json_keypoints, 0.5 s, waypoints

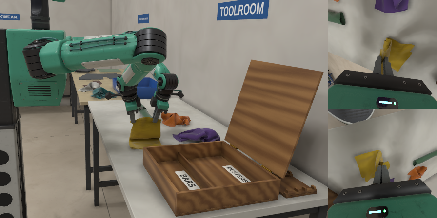R 438 -51 972, 19 36 -91, 2 93 37, 2. L 543 -52 971, -16 36 -92, -3 -93 -36, 7. Base. Camera 175 -1433 1378, 28 93 -24, 96 -28 4
{"right": {"points": [414.4, -93.9, 1081.7, 437.5, -61.2, 968.0, 437.8, -40.6, 976.1]}, "left": {"points": [562.6, -95.3, 1080.9, 542.9, -64.7, 965.8, 543.6, -39.1, 975.7]}, "base": [0.0, 0.0, 0.000]}

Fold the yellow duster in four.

{"right": {"points": [414.4, -23.5, 1098.3, 437.1, -12.4, 980.4, 437.5, 9.9, 984.8]}, "left": {"points": [563.2, -25.3, 1098.5, 542.5, -16.4, 979.9, 543.3, 9.4, 984.6]}}
